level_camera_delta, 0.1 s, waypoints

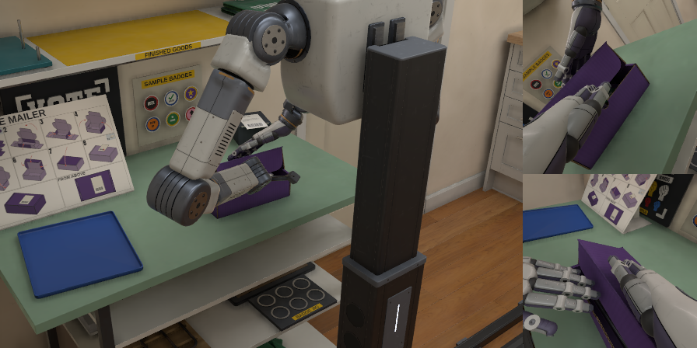R 8 827 1597, -7 86 -50, -95 10 31, 30, tips 57 104 74, 26 144 97, 4 154 101, -18 147 95, -40 124 84. L -12 873 1478, -2 97 25, 5 25 -97, 29, tips 56 -104 74, 27 -143 97, 4 -154 102, -17 -145 98, -40 -120 88. Base. Camera 1766, 0 47 88, 100 0 0

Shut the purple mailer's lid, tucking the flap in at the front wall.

R500506498499500499499t499501500i500500500m500499501r500501498l500500499 L500515500499498500501t500500500i500500501m500500501r498500501l499498497 B500500500
